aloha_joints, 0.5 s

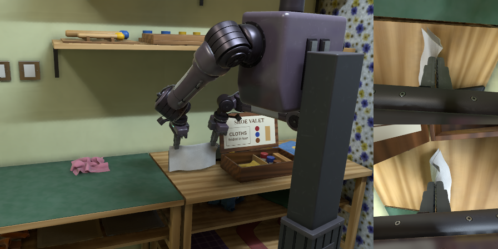R joints 15 11 -11 84 -51 -74 -14, 546 -167 138, 28 4 -96, -93 25 -26, 2. L joints 45 7 -49 57 -58 -53 -6, 593 9 140, 26 -10 -96, 93 -23 27, 2. Torso joints 916. Base. Camera -638 881 662, 77 -58 -27, -59 -80 4
[0.786, 0.125, -0.864, 0.991, -1.004, -0.920, -0.106, 0.02, 0.258, 0.189, -0.190, 1.463, -0.892, -1.293, -0.243, 0.02, 0.916, 0.000, 0.000, 0.000]

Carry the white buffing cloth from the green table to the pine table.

[0.786, 0.123, -0.864, 0.992, -1.004, -0.921, -0.105, 0.05, 0.256, 0.190, -0.189, 1.465, -0.893, -1.292, -0.244, 0.00, 0.916, -0.005, -0.012, 0.000]
